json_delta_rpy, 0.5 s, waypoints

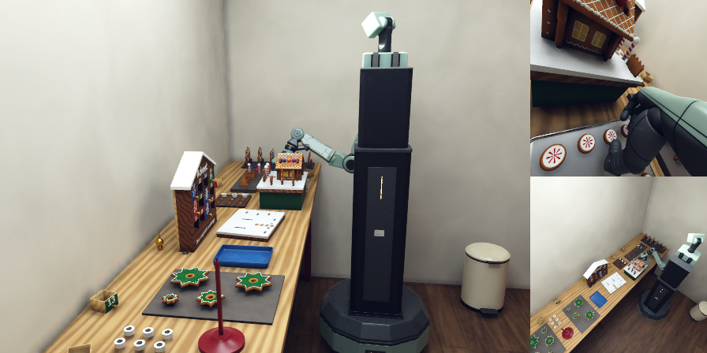R 89 508 895, 0 -1 -100, -70 71 0, 26, tips 22 25 129, 22 88 130, 8 53 89, -13 48 80. Base. Camera -2311 158 1611, 94 18 -28, 18 -98 -2

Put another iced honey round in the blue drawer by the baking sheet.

{"arm": {"position": {"x": 3.4, "y": 1.2, "z": -44.8}, "rotation": {"roll": 0.3, "pitch": -0.4, "yaw": -0.1}, "thumb": {"thumb_x": -0.1, "thumb_y": -0.9, "thumb_z": 0.4}, "index": {"index_x": 0.2, "index_y": -0.6, "index_z": -0.1}, "middle": {"middle_x": 0.0, "middle_y": 0.0, "middle_z": 0.4}, "ring": {"ring_x": 0.0, "ring_y": -0.6, "ring_z": -0.3}}, "base": {"forward": 0.1, "left": 0.0, "turn_left": 0.0}}
